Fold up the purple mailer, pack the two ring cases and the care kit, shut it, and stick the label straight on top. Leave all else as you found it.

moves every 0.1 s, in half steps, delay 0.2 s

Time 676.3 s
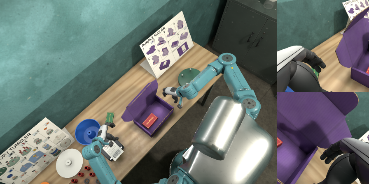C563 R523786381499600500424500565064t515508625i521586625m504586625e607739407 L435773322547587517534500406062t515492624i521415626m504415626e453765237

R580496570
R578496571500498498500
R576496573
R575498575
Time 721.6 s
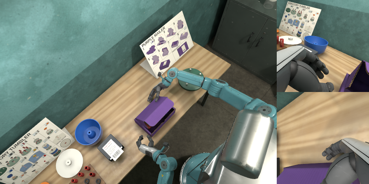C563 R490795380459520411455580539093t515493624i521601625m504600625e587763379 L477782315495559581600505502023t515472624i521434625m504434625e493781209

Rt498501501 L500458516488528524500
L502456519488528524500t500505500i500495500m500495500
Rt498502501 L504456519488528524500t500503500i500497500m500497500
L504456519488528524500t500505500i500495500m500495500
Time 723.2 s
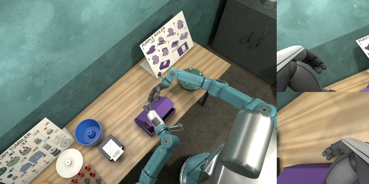C563 R490795380459520411455580539092t515493624i521601625m504600625e587763380 L494753350483573566562560449051t515486624i521420625m504420625e479766251

L532490546503498513500
L517496524
L505500507500500502500
Rt498500500
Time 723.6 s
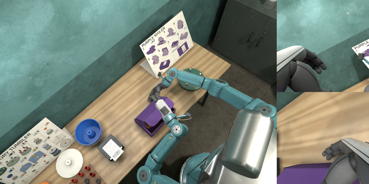C563 R491795380459520411455580539092t515494624i521601625m504600625e587763380 L501751360475570567556567451051t515486624i521420625m504420625e484765264

hold
L500500500
hold
L505506497500502500500
L513520489500504500500
Rt498500500 L521534478500506500500
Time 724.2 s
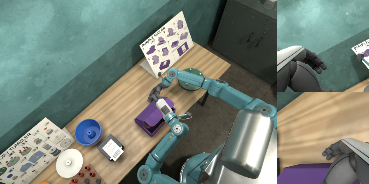C563 R490795380459520411455580539092t515494624i521601625m504600625e587763380 L501752360475570567556567451051t515486624i521420625m504420625e484766263

L529544472500508500500
L527552473500508500500
Rt499500500 L518556484e506526466
L508558494e506522473
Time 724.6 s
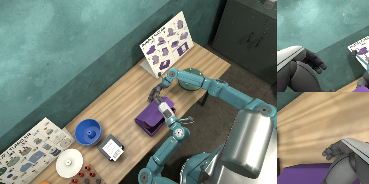C563 R490795380459520411455580539092t515493624i521601625m504600625e587763380 L506759355478570568553567448051t515486624i521420625m504420625e485772257

Rt500500501 L500560500498500498500e507520477
Rt501500500 L495558505t501502501
L490556510497500497500
Rt501500500 L487554513497500497500
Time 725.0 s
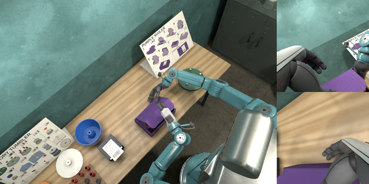C563 R491795380459520411455580539092t514493624i521601625m504600625e587763379 L507771354480570568554566448050t515485624i521420625m504420625e487776252

L484552515497500497500
L484546515495500495500t499501500
Rm499500500 L484542515494500492500e500500500
L487536513490500490500e497494505
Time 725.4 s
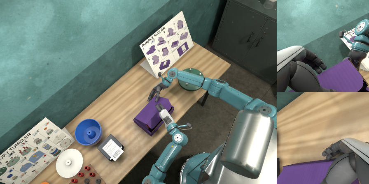C563 R491795380459520411455580539092t515493624i521601625m505601625e587763380 L505781356481573566555564446052t516487625i521420625m504420625e488779250

Rm499499500 L490534510483500486500e495490511
L492528508472498479500t498499500m500501500e495484523
L497522505459494472500m500500501e493472541
L502520500451494470500t500492499i499504500m500503500
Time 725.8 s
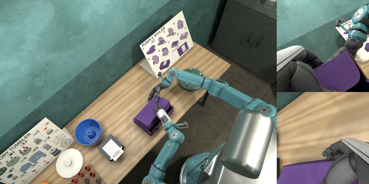C563 R490795380459520411454580539093t515493624i521601625m504601625e587763379 L503789358490582556562549439056t516489625i522420625m504418625e487776253

L511522496452496475500t500490499i499505500
Rm499498500 L516524493457496480500
L516524491463498483500
L514520491473498486500t501492500i500501500
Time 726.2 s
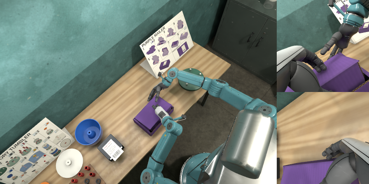C563 R490795380459520411454580539093t515493624i521601625m504601625e587763379 L504793357503595531569520431055t515488624i521424625m505413625e488771263

L509510496485500493500t501493500i500502500m499507500
L504504499495500497500t500505500i501496500m499502500
Lm500501500
Rm500500501 Li500495500
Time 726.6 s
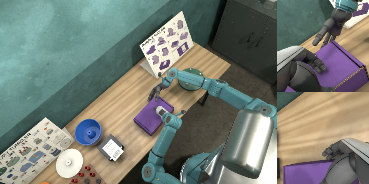C563 R490795380459520411455580539092t515493624i521601625m504600625e587763379 L507796355509598515571504430042t516480624i521425625m504420625e489770267

R502500502t500499500 L500502498t500501500i499500500m500503500
R509498512500502500500m500501500 L497486493500508502500i500501500m500504501
R520496529502502500500t500498500i500502500m500502500 L491468486499520504500
R534494547503502503500t500498500i500503500m500503500 L481448475499532506500m500501500e459466472
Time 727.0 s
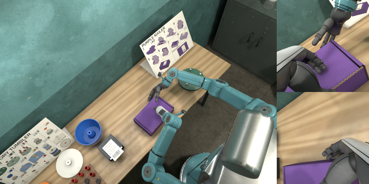C563 R491795381459520411455580540093t515492624i521601625m504600626e588763380 L507795355509599514570504428048t515485624i521422625m504422625e488769266

R544494559503502503500 L475440466496542507500t500498500i500502500e450456460
R550492561505502503500t500498500i500501500m500503500 L470450460493552511500t500496500i500503500m500501500
R549486554507500506500t500501500i500499500m500499499 L469466458491560514500t500499500i500501500
R539488538513496507500 L465476455490564516500t500497500i500502500
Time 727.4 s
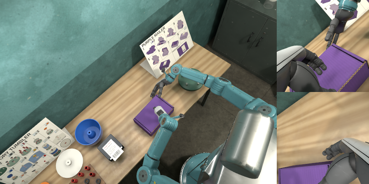C563 R500794392457522413454578543096t515490624i521603625m504604626e594762383 L502785348507599509546505411045t515483624i521423625m504423625e479761259

R524486520517494506500t500503501i500498500m500499500e531492517 L464480453490564516500t500492499i500505499m500503499
R519486508521492507500t500502501i500498500m500499500e529492515 L462482450490564516500t500499500i500501500m500501500
R519484504521490507500t500509502i500494501m500497500 L462482450488564518500t500495500i500504500m500503500
R520484503521490507500t500503500i500496500m500495500 L462482452488566518500t500502501i500499501m500500501
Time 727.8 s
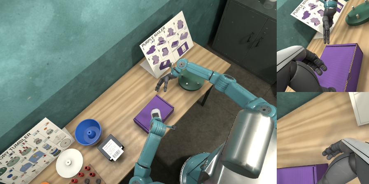C563 R506792397458529414450572548094t515492624i521601625m504602625e601761387 L495781339498600502507502400037t515478624i521427625m504426625e472754248

R520484503521490507500t500502499i500495500m500495500 L464486453488566518500t500501500i500501500m500501500
R520486503521490507500t500500499m500495500 L464488451490564516500
R520484503521490509500t500502499i500496500m500495500 L465488449490564518500t499500500m500501500
R520484503521490509500t500504500m500495500 L463494446489562522500t500499500m500501500
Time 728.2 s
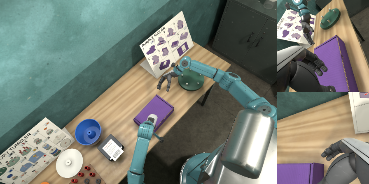C563 R510788398463542417442559556083t515497625i521594626m504596625e607760389 L486777328484599498456491411037t515479624i521428625m504427625e469748241

R520484503521490507500t500505500i500497500m500498500 L463500446487560528500m500501500
R520484501521490507500t500516501i500490500m500494500 L463510444488558534500t500497500i500502500m500502500
R520484503521492507500t500504500i500497500m500496500 L464516441489556539500t500499500i500501500m500501500
R522484503521492507500t500503500i500497500m500495500 L465520439491554539500t500497500i500502500m500502500
